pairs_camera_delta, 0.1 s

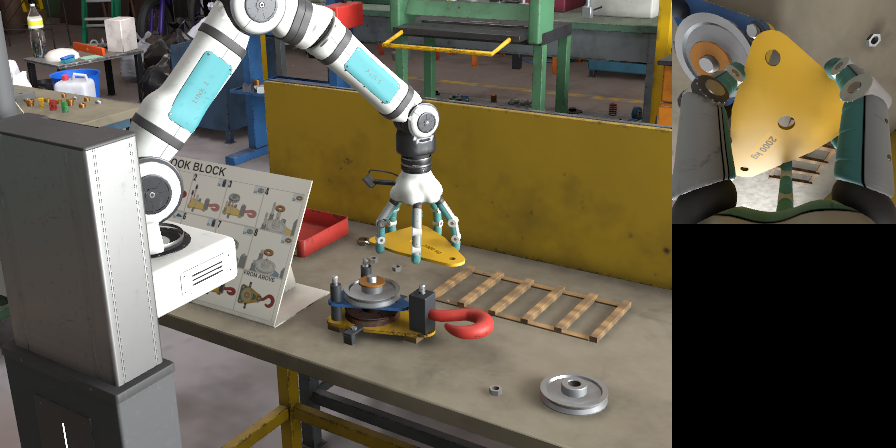R 161 34 1835, 3 94 35, 96 -13 24, 136, tips 0 -76 149, 76 -25 148, 43 61 149, -42 65 149, -73 -28 148. Base. Camera 833, -4 -93 -35

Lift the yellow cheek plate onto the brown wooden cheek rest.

position x=+40 y=+17 z=+39 rotation rx=+0.6 ry=+8.5 rz=+2.8 grip=-15 thumb thumb_x=+1 thumb_y=+24 thumb_z=+1 index index_x=-44 index_y=+15 index_z=+0 middle middle_x=-9 middle_y=-40 middle_z=-2 ring ring_x=+4 ring_y=-45 ring_z=-2 little little_x=+32 little_y=+33 little_z=-2 | base forward=+0 left=+0 turn_left=+0.0
